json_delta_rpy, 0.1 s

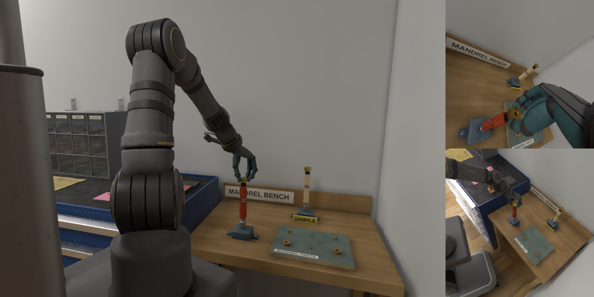R 503 79 978, -1 1 -100, 89 -46 -1, 17, tips 12 24 104, 20 53 106, 5 53 105. Base. Camera -221 -335 1217, 81 56 -17, 56 -83 0

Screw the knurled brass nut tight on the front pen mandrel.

{"arm": {"rotation": {"roll": -0.1, "pitch": 0.1, "yaw": -11.1}, "grip": 0.02}}
